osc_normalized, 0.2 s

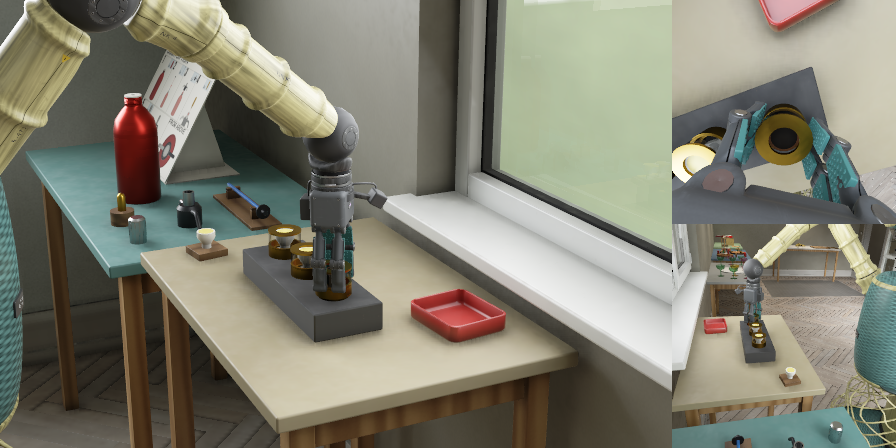R 701 0 87, 1 0 -100, -28 -96 0, 56. Camera 579 -1669 746, 7 94 -32, 100 -8 -1

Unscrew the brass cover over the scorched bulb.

[-0.002, 0.002, 0.001, -0.002, 0.004, 0.615, 0.16]
